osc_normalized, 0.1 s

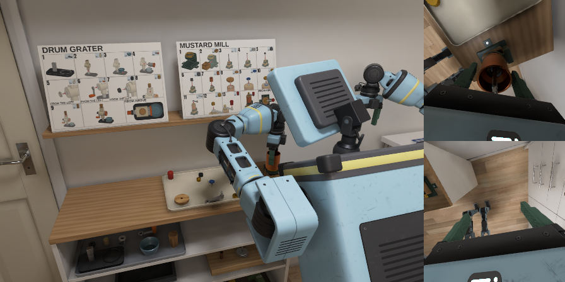R 438 -334 275, 0 0 -100, 0 -100 0, 110. L 521 20 121, 1 1 -100, 79 -62 0, 73. Base. Camera -441 551 674, 89 -23 -40, -26 -97 -1

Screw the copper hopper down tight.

[0.000, 0.000, 0.000, 0.000, 0.000, 0.000, -1.00, -0.003, -0.008, -0.001, -0.003, 0.001, 0.314, -0.34, 0.000, 0.000, 0.000]
